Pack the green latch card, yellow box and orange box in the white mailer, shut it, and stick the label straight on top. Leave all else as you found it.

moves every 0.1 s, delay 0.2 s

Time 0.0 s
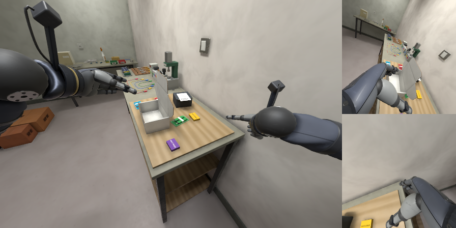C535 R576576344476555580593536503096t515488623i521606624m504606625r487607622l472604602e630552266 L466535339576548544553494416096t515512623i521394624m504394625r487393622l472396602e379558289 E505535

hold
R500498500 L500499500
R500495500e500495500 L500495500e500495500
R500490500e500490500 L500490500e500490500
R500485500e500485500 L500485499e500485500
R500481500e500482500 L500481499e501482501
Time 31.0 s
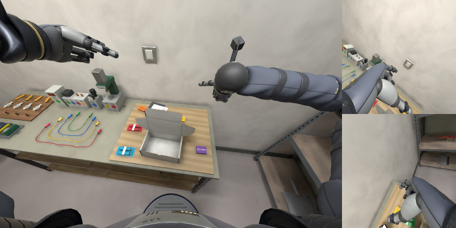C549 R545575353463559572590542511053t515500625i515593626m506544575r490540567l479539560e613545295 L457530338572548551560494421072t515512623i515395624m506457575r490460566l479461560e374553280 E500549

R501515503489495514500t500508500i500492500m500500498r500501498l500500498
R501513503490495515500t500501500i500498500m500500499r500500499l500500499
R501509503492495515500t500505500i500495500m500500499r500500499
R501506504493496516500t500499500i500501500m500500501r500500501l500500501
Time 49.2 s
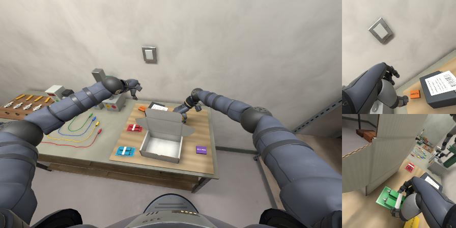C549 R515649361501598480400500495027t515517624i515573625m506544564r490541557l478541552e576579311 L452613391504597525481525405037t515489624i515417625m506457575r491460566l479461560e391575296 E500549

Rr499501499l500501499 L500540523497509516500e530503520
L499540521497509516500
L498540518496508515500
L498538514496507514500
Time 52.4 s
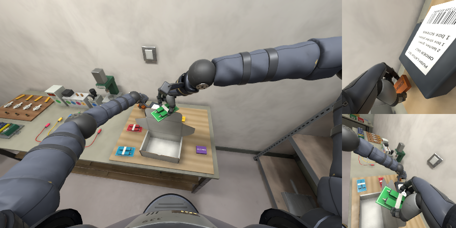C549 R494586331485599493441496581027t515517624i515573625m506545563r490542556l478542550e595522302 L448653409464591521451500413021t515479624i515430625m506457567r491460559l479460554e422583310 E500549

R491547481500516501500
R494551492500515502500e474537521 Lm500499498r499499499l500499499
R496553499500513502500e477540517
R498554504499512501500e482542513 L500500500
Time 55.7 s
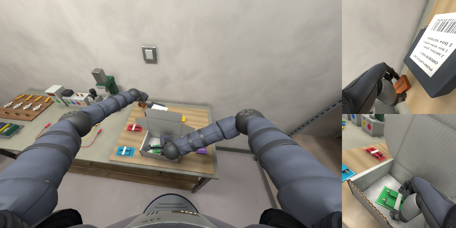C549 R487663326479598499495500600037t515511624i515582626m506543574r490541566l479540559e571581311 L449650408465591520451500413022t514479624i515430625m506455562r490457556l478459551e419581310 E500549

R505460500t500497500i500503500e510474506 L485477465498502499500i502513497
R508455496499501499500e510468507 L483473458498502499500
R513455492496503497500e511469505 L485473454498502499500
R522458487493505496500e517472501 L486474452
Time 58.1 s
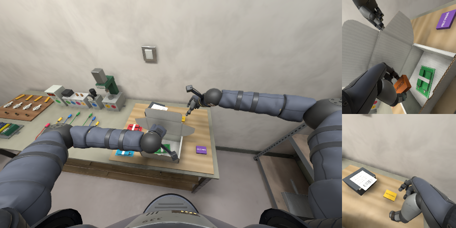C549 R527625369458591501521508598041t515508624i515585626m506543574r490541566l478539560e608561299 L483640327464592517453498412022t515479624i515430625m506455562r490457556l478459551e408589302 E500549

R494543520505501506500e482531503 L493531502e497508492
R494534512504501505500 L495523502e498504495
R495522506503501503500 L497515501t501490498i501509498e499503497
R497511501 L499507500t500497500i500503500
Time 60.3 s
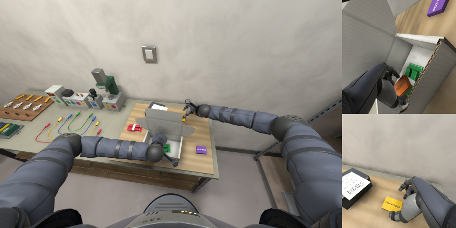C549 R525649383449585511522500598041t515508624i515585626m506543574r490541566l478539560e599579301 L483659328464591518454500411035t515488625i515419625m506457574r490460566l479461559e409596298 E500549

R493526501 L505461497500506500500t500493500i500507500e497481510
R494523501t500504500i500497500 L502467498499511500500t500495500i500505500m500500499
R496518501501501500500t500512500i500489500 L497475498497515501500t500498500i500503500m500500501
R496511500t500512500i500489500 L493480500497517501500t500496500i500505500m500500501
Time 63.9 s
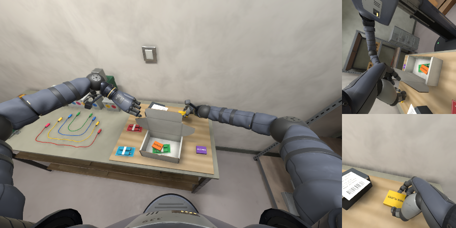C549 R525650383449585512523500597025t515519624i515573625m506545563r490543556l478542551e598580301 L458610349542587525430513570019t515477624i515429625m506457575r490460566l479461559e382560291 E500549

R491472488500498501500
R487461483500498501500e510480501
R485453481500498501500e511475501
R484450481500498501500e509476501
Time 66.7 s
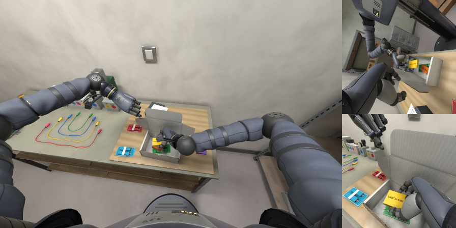C549 R486642325447585499496499600025t515519624i515573625m506545563r490543556l478542551e590580305 L458610349542587525430513570019t515477624i515429625m506457575r490460566l479461559e382560291 E500549

R497523500
R498515499t501510499i501491499
Rt500503500i500497500
R500502500t500499500i500501500
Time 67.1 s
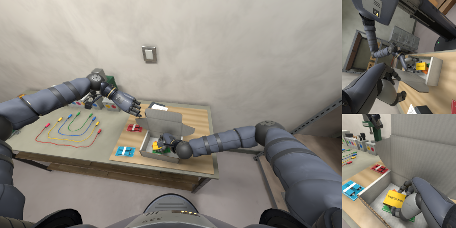C549 R485655325447585498495500600025t516519624i515573625m506545563r490543556l478542551e588588302 L458610349542587525430513570019t515477624i515429625m506457575r490460566l479461559e382560291 E500549

Rt500498500i500502500
Rt500497500i500503500
R500499500t500496500i500504500
Rt500494500i500506500m500499505r500498503l501498503
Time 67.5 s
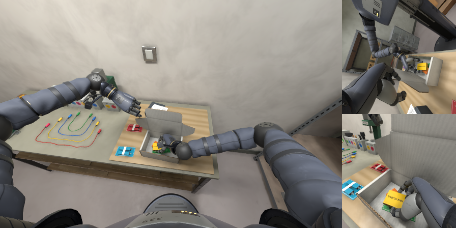C549 R485656325447585498495500600029t515517625i515576625m506545563r490543556l478542551e588590302 L458610349542587525430513570019t515477624i515429625m506457575r490460566l479461559e382560291 E500549

Rt500495500i500505500m500500506r500499503l500499503
Rm500500506r500498506l501498505
Rm500500506r500499504l500499503
Ri500501500m500499505r500500502
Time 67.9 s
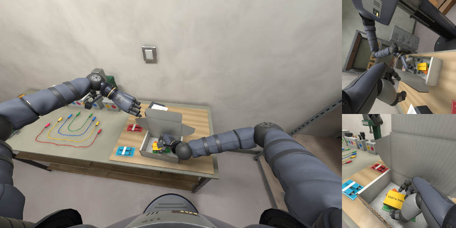C549 R485656325447585498495500600037t515511625i515582625m506545568r490542559l478541553e588590302 L458610349542587525430513570019t515477624i515429625m506457575r490460566l479461559e382560291 E500549

Rr500500502l500500502
Rr500500502
Rr500500502
Rr500500502l501500502
R501499500
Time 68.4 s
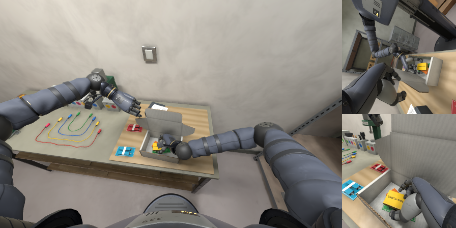C549 R485656325447585498495500600038t515510625i515583625m506544574r490541564l478540558e588590302 L458610349542587525430513570019t515477624i515429625m506457575r490460566l479461559e382560291 E500549

R502493500
R504484500t499504500i500496500r500499501e504486505
R507472500500499498500t499511500i500488500
R509463499500498496500t500511500i500488500
R507463493500493493500t500501500i500498500
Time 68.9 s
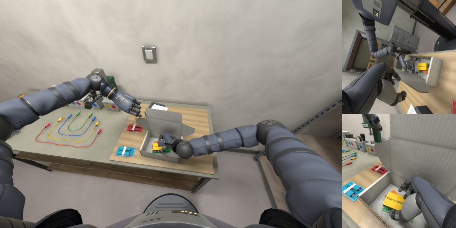C549 R486651325447585498495500600035t515512625i515581625m506544574r490540566l479539559e589587303 L458610349542587525430513570019t515477624i515429625m506457575r490460566l479461559e382561291 E500549

R504467487499488491500t501505499i501494499m500500499r500500499l500500499e501458514
R504469484497485490500t500500499i500499500m500500501r500501500l500499500e500454513
R504468483496483491500t500504499i500494499m500499500r500500499e504455508
R507468483497482494500t500502500i499500500m500500501r500500501e507456502
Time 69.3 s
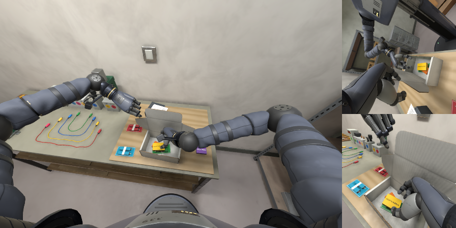C549 R489636322457590491483501599022t515520624i515571625m506544573r490540566l479539559e591573307 L458610349542587525430513570019t515477624i515429625m506457575r490460566l479461559e382560291 E500549

R510469485498482496500i500497500r500499500e511455499
R514471488500481497500t501507499i501493499m500501498r500500498l501501498
R517473491502481498500t500501500i500499500m500501500r500501500l500501500
R520475494503481498500t500499501i500503501m500500501r500500501l500500501
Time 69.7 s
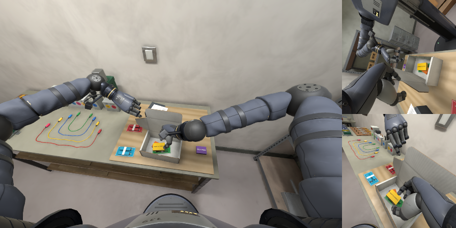C549 R493623314469593478459507591018t515523624i515569625m506543574r490540566l478539559e594554309 L458611349542587525430513570019t515477624i515429625m506457575r490460566l479461559e382560291 E500549

R523478497505482499500t499497501i499505501
R524482500506482500500
R525485502507483501500e518469478
R525487505509483501500e518474477
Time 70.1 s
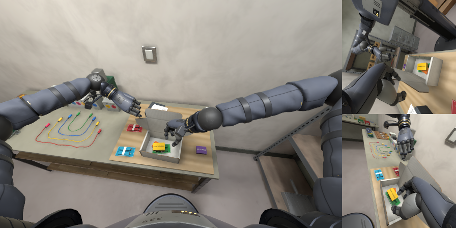C549 R502613312477595477436503577019t515523624i515570626m506543574r490540566l478539560e603539302 L458610349542587525430513570019t515477624i515429625m506457575r490460566l479461559e383560291 E500549

R524488506510484501500e520487477
R522490507511484501500e522500479
R521492509512484500500e523510481
R519495509512485500500e521516483
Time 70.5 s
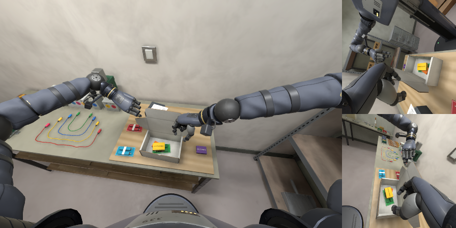C549 R513607314480597485420493559019t515523624i515570626m506543574r490540566l478539560e612529292 L458610349542587525430513570019t515477624i515429625m506457575r490460566l479461559e383560291 E500549

R517497510512485500500
R514498510513485500500
R512498511513485500500
R510499511513486500500
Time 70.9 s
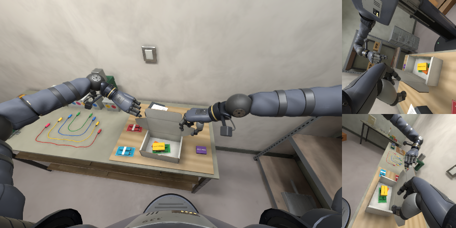C549 R520605319482598498409484538019t515523624i515570626m506543574r490540566l478539560e620534285 L458610349542587525430513570019t515477624i515429625m506457575r490460566l479461559e382560291 E500549

R509500511513486500500
R507501511513486499500
R506502512514486499500
R504503512514486499500
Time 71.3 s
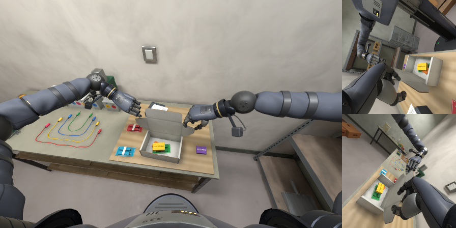C549 R525605324481597513403479515019t515523624i515570626m506543574r490540566l478539560e624541281 L458610349542587525430513570019t515477624i515429625m506457575r490460566l479461559e382560291 E500549

R503504511513486499500
R503505511513486499500
R502506511513486499500
R501508508512486499500
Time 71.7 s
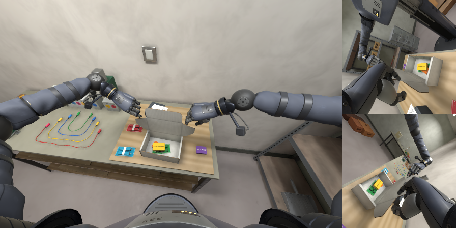C549 R526606329479594528402480491019t515523624i515570626m506543574r490540566l478539560e625546280 L458610349542587525430513570019t515477624i515429625m506457575r490460566l479461559e382560291 E500549

R501509506511487499500
R501508505508490499500
R500505503505494499500
R500502501503497499500
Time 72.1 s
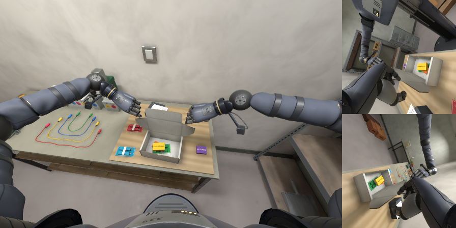C549 R527609333474588538406485469019t515523624i515570626m506543574r490540566l478539560e625552281 L458610349542587525430513570019t515477624i515429625m506457575r490460566l479461559e382560291 E500549

Re500497501
hold
hold
R500506499
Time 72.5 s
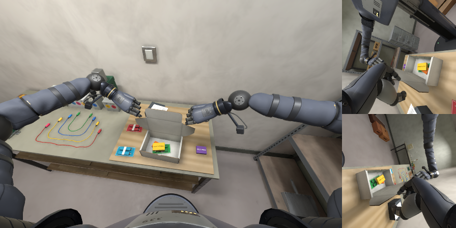C549 R527610334473587540407488465019t515523624i515570626m506543574r490540566l478539560e625553282 L458610349542587525430513570019t515477624i515429625m506457575r490460566l479461559e382560291 E500549

R500513500 L500501500
R500521500 L500506500
R500526500 L500512500
R500524500 L500521500
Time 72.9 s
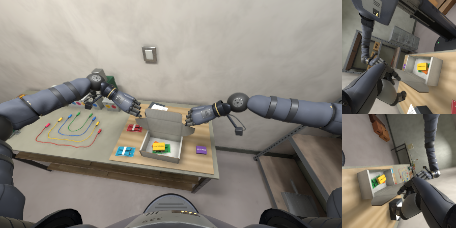C549 R527614334473587540407488465019t515523624i515570626m506543574r490540566l478539560e624554282 L458611349542587525430513570019t515477624i515429625m506457575r490460566l479461559e382561291 E500549

R500517500t500505500i500495500e499504502 L500526501
R500508499499502500500t500506500i500494500 L499524500e503507502
R499501498498504500500t500506500i500494500 L499517500t500496500i500504500
R499499497497507501500t500505500i500494500 L500508499500498501500t500493500i500508500
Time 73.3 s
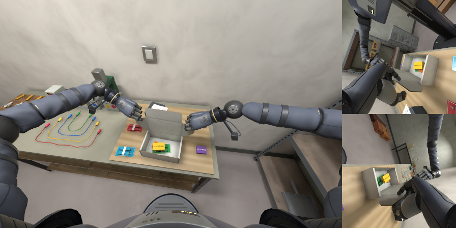C549 R527623334473588540407487465015t515525624i515568626m506543574r490540566l478539560e623557283 L458619349542587525430513570019t515477624i515429625m506457575r490460566l479461559e383564292 E500549

R499500496496509501500t500504500 L500502497499496501500t500496499i500505499m500500499
R498499496496512501500t500501499i500497499 L500499497498493500500t500499500i500503500
R497499495495515501500t501505498i501494497m500500498r500501498l501500499 L500499496497491500500t500497500i500504500
R497499495494515502500t502511497i502489496m500500497r500500497l501500497e496484504 L500500495496489500500t500498501
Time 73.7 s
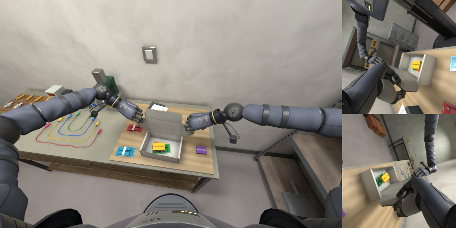C549 R526623333477589539404485477008t514530625i515563626m506543574r490540566l478539560e623556284 L458623348540588525427514567011t515472624i515436625m506457574r490460566l479461559e383565291 E500549

R497499495494515502500t502512497i502488497m500500497r500500497e498490502 L500500495496487501500t500496500m500500501
R497500494494515502500t503512497i502488497m500500497r500500497l501500497 L501499494496485500500t501499500
R496500494494516503500t503512497i501489497m500500497r500500497l501501497 L502499493495484500500t502494498i501507498m500500499r500500499l500500499
R496499496495517504500i501490497m500500497r500500497 L502499493494483500500t502489497i502511497m500500497r500500497l500500497
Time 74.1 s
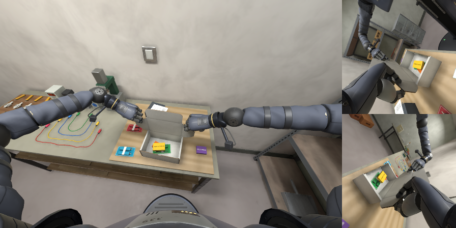C549 R525623330483592536402482499002t513533623i517557624m506544571r490540563l479539557e623549285 L458623347535590527417516553008t514471625i515438625m506457574r490460566l479461559e380564288 E500549

R496499497495518504500i501492497m500500497r500500497l500500498 L502499493495483499500t502484495i502514495e491494488
R496499497495518504500t504508498i501495498m500500497r500501497l500500498 L502499494495483498500t503486496m500500497r500500497l501500497e491493488
R495499497495517504500t504505499i500498499m500500497l500500498 L502500494495483498500m500500497r500500497
R495500497496517505500t504503500i499501500m500500497l500501499 L502500494495483498500m500500497r500500497l501499498
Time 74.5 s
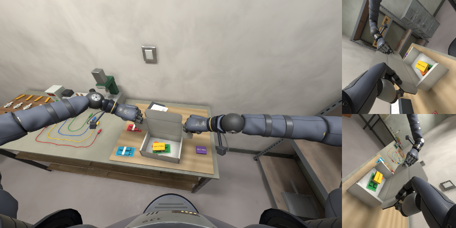C549 R523623328486594532406477524000t511535623i517554624m506544567r490540560l479539554e625559282 L459623344529592527407520530001t512466623i517443624m507457572r490460563l479461557e376563282 E500549

R494500497496517505500t504502500i499502500m500501499r499502499 L503499495495483498500m500500497r500500497l500500498
R494500496496517505500t504501500m500500501r499501501l500501501 L504499495495484498500m500500497r500500497l500500498
R494500497497517506500t504500500i499502500m500500503r500500502l500500502 L504500495496485498500
R494500498497516506500i499502501m500499504r500499503l500499503 L504500495497487498500m500500497r500499498l500499498
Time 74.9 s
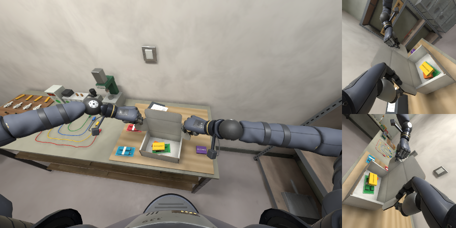C549 R521623327487595530416473548000t511535624i516556624m506544565r490542558l479540552e625569279 L460623341524593527403524504000t511465623i517445623m507457568r490460560l479460554e373560278 E500549

R494500498497515505500r500499503 L505500494498490498500
R493500498498513505500t504503500i500499500 L507500494498493499500
R492500498499510504500i500497500e491512505 L509500493499496499500i501507498m500499498r499499499l500499499
R491500499499507503500t504508498i501492498m500500499r500501499 L510499494t504494499i501503500
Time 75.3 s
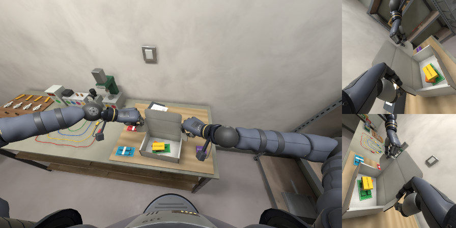C549 R519623326486595529432470566002t511534624i516558625m507543569r490541561l478539555e622577279 L462623339522594527405527487000t512464622i517447623m507457565r491459557l479459552e372558276 E500549

R490500500500504502500t504513496i502488496m500501498r500501498l501501498 L510499495t503495499i500501500r499499499
R489500501500502501500m500500497r500500497 L511500496t502497499i500499500m500499499r500498499e504494508
R489499503t503508498i500496499m500500497r500501497l501501498 L511500497t501494499i500503499e505491510
R491499503t503504499i500501500m500500497l500501498 L510500499e505494509
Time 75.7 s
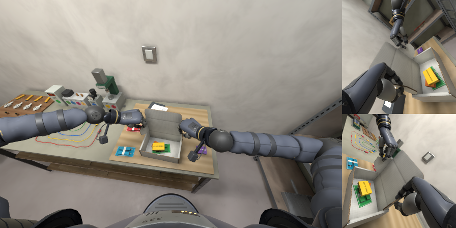C549 R515623326484594529439468573000t513536623i517552624m507544567r490541560l479540555e618582281 L465623337522594527405527484000t514464623i517448623m507456563r490458556l478459551e372557277 E500549

R493500503 L509500500t502494499i500504499
R495500503t502504499i500499499m500501500 L507500500t503493498i501504499
R497500502 L505500500t503492498i501506498
Rt500503499i500499500 L503500500t502490497i501507497
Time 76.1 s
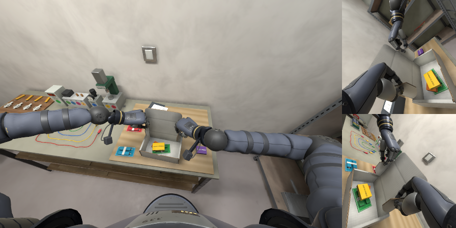C549 R511623327485594529440468573000t514537623i517553624m507544564r490542558l478541552e615584285 L469623336522594527405527484000t514463623i517448623m507455562r490457556l478459551e374554281 E500549

hold
Lt502489497i501508497
hold
hold
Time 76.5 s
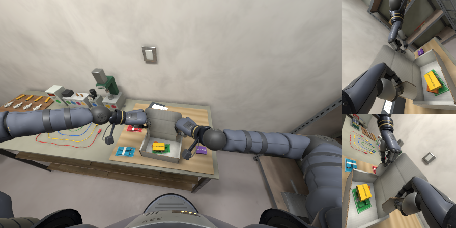C549 R511623328485594529440468573000t514537623i517553624m507545565r490542558l478541552e614584285 L470623337522594527405527484000t514462623i517449623m507455562r490457556l478459551e375554282 E500549

R499501498502500499500 L500501498502499500500i502509496
R499503495505500498500 L499503495505499499500t502490496
R498505491509500498500 L498506491509500498500e495504490
R498506489512500498500i500498500 L498507489511500498500e492514484
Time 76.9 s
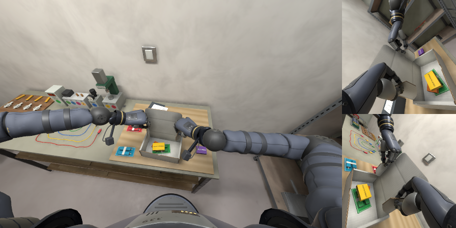C549 R511623327486594531439467572000t513537623i517553624m507545565r490542558l478541552e614585285 L470623336522593529405528484000t514462623i517448624m507455562r490457556l478459551e375554282 E500549

R497507488513500498500t500504499i500497499 L499508487512501497500
R497508489513500497500t501505499i501496499m500500499r500500499 L499509487513501497500
R498508489512500497500t501507498i501495498l500500499 L498509488513500497500
R498508490512500498500t501508498i501494498m500500498r500501499 L497509489512500497500
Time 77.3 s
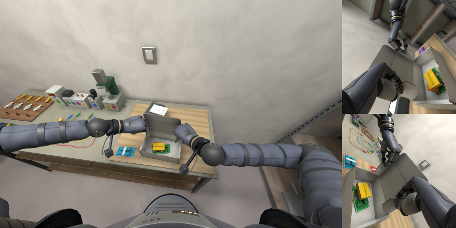C549 R510626323489588547438457565000t513537623i517552624m507545565r490542558l478541552e612591282 L470626332526586543406533490000t514462623i518449623m507455562r490457556l478459551e372559276 E500549

R499509490511501498500t501509497i501492497r500501499e496516491 L497510490511500498500
R499510491511501498500t502510497e495515492 L497511490511500498500
R499510492511500498500i502491496 L497511491511500498500
R499510492512500497500t502511497i502491496 L496512491512500498500
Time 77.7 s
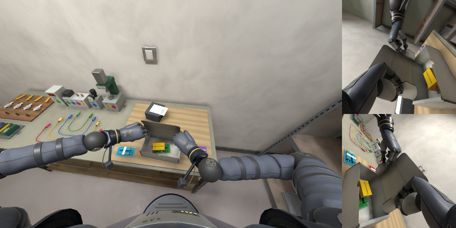C549 R509629319492579561436449558000t513539623i517552624m507545563r490543557l478541551e610598278 L469628328529576557408538496000t514462623i518449623m507455562r490457556l478459551e368571264 E500549

R500511492512500497500 L496513491512500497500
R501513491513500497500 L495514491513500497500
R501514491514500497500i501490496 L495515492515500497500
R501513492513500498500 L495515492514499498500
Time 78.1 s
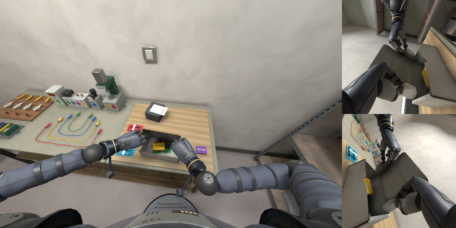C549 R509632316495567574434442548000t513539623i518552624m507545563r490543556l478541551e609604273 L467632325533564569410542503000t513461623i518449623m507455562r490457556l478459551e368582252 E500549

R501510494510500498500 L495512495510499499500
R501506497506500499500 L497508497506500499500t502495498i500505498
Lt501500500i500501500
Lt500501500i500499500
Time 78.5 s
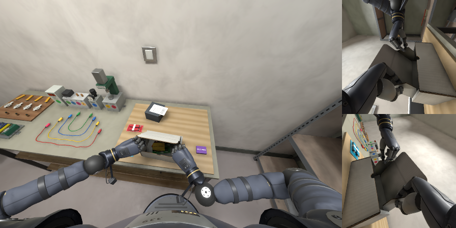C549 R509637313497554584432438538000t512539623i517552624m507545563r490543556l478541551e607609268 L465636322534550579411544510000t513461623i518449623m507455562r490457556l478459551e371590241 E500549

Lt501502500i500497500
Lt501503500i500496500
Lt501508501i499491501m500500502r500501502l500501501
Lt503510501i499490501m500501505r500502504l500501503
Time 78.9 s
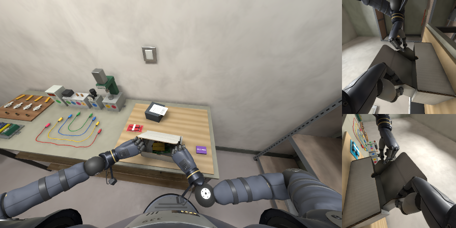C549 R509637313497553585432437538000t512540623i517552624m507545563r490543556l478541551e607609267 L465637322535549580411544511000t512464623i517447624m507455562r490457556l478459551e371591240 E500549

Lt503510501i498491501m500503506r500503505l500501503
Rt505509497 Lt503507501i499494501m499500505r500501506l501501505
Lt501501501m499499504
Lt500498500m500499504r500500504l500500503
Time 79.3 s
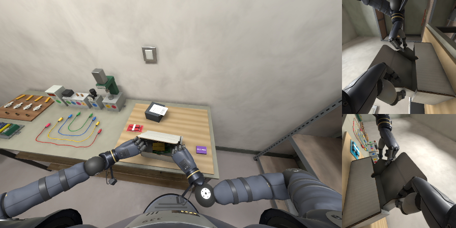C549 R509637313497553584432437538000t511540623i517552624m507545563r490543556l478541551e607609267 L465637322535549580411544511014t515475624i516435625m507457568r490460560l478460554e371591240 E500549

Lm500500502l500500502
Li499500500m500500502l500500502
Lm500500502r500500501
L498499498
L496496493m500500502l500501501
L494493488500500499500
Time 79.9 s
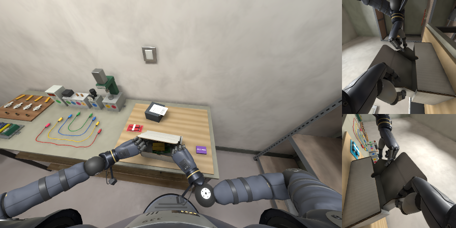C549 R509637313497554584432437538000t512540623i517552624m507545563r490543556l478541551e607609267 L465637322535549580411544511015t515475624i515433625m506456572r490460566l478460559e371591240 E500549

L491491485499500498500
L490490486497501494500t500498500i501502500
L490492489494502489500t500493499i501507499m500500499r500500499l501499499
L491494492492503486500t500498500i500502500m500501500r499500500l501500500
